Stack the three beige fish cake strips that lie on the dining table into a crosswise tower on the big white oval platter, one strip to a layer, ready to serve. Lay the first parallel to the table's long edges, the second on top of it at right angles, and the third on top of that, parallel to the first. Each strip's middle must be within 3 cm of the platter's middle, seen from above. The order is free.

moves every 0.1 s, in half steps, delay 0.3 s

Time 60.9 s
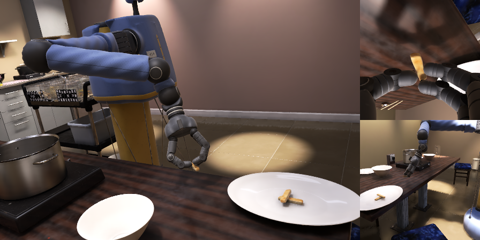C517 R506604465523581447597486521004t500484659i515514660m485508659e383501517

R586490447494476500500e566496488
R588492447494474500500e572496488
R586494447496474502500m500499500e576498491
R586496447496476502500e582502493
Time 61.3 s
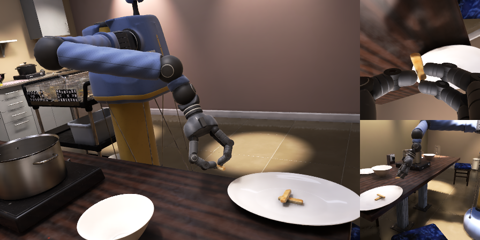C517 R526602453531580449592488538004t500484659i515514660m485508659e397499514

R586502445496476500500e590506493
R588506445496476500500
R584508447496476502500
R573512455496480502500
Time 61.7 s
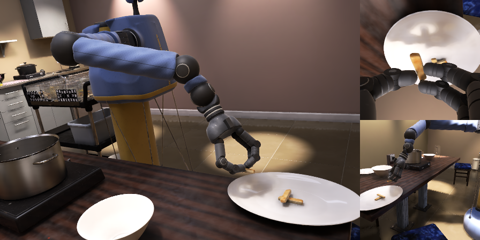C517 R545602441539580454584491554004t500484659i515514660m485508659e414498512

R555516466496484500500
R535520479496490500500
R518518489498494500500
R506510496e524510503
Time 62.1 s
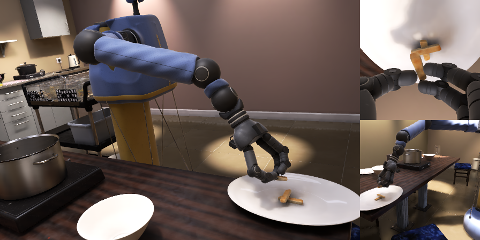C517 R562605430544580459574493567004t500484659i515514660m485508659e432501513

hold
hold
hold
R500496502
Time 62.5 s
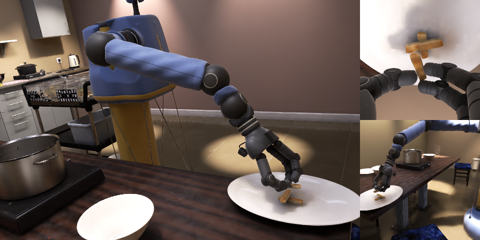C517 R566609428546580461571494570004t500484659i515514660m485508659e436502513

hold
hold
R500496500
hold
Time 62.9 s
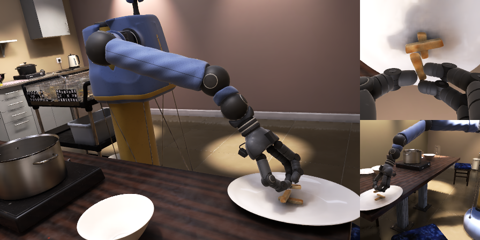C517 R566609428546580461571494570004t500484659i515514660m485508659e436502513

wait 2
R498498504
R498504506
R496510510500502500500
R494512514500504500500
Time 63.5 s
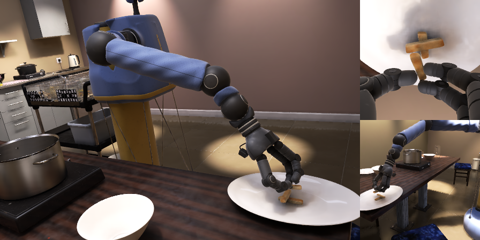C517 R566609427546580460571494570004t500484659i515514660m485508659e436503513

R493512516500504500500
R493510516500504500500
R496508510
R498506506
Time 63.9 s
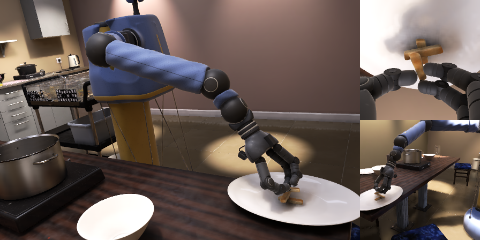C517 R565613429545580460572494569004t500484659i515514660m485508659e435504513

R500504504
R498502504
R498500504
hold
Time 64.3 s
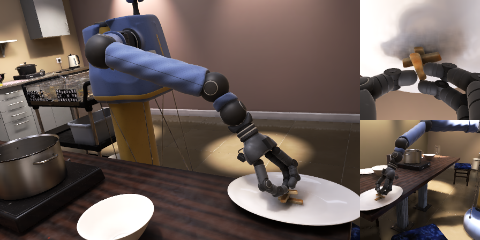C517 R565615430544580459573494568004t500484659i515514660m485508659e435505513

hold
R500496502
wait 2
Rt500501500i500497499
Ri500499500
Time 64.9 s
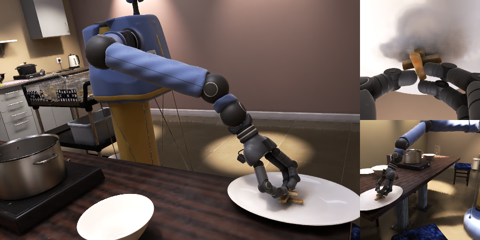C517 R565615431544580459573494568004t500484659i515514660m485508659e435505513

Rt500499500i500501500m500501500
Rt500498500i500503500m500503500
Rt500495500i500505500m500506500
Rt500489500i500512500m500516501
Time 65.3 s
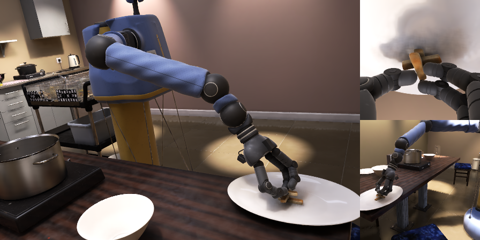C517 R565615431544580459573494568004t500484659i515514660m485508659e435505513

Ri500510500m500515501
hold
Ri500502500m500505500
hold
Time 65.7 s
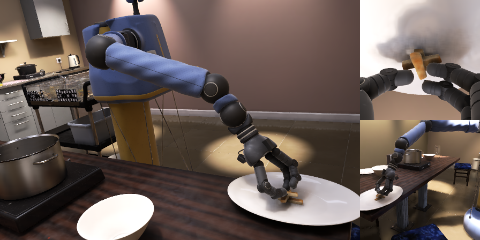C517 R565615431544580459573494568025t500475659i515524660m485520660e435505513

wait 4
R498492504
R498490504
R500486502
R500482502
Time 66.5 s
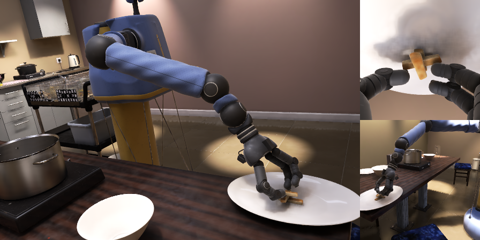C517 R565615431544580459573494568030t500472659i515526660m485525660e435505513

R500476504
R498466506
R494452510
R485438523e476474499
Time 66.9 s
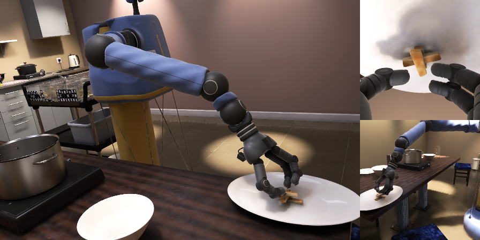C517 R565613431544580459573494568030t500472659i515526660m485525660e434504513

R477428535e460468499
R470428545e454474498
R468436551e450476500
R470448549500500500500
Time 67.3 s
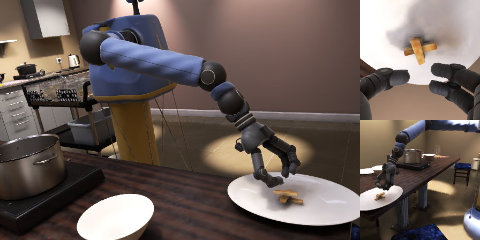C517 R563603434545580459573494568030t500472659i515526660m485525660e427498513

R471462543
R479474533
R487482524
R494488514
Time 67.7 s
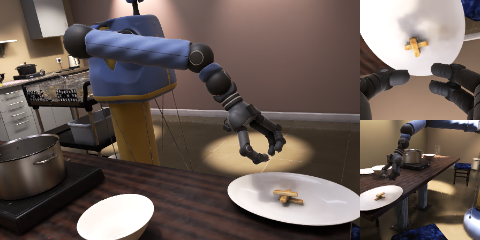C517 R556591444545579458573494568030t500472659i515526660m485525660e415494513

hold
hold
hold
hold
